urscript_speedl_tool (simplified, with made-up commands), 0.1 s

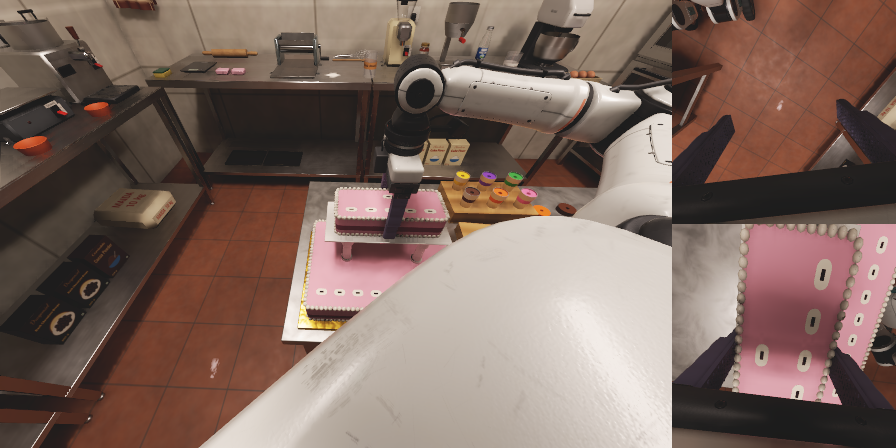R 113 366 353, 0 100 0, -3 0 -100, 93. L -462 232 -81, -1 100 0, -78 -1 -63, 128. Base. Head -39 48. Camera 559, 0 75 67, 100 0 0

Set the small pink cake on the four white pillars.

right: speedl(in_tool([-0.001, 0.000, 0.007, 0.00, 0.00, 0.00]), a=5)
right: rq_move(48)
left: speedl(in_tool([0.000, 0.000, 0.000, 0.00, 0.00, 0.00]), a=5)
left: rq_move(0)
set_base([0.000, 0.000, 0.00])
set_head([0.00, 0.00])
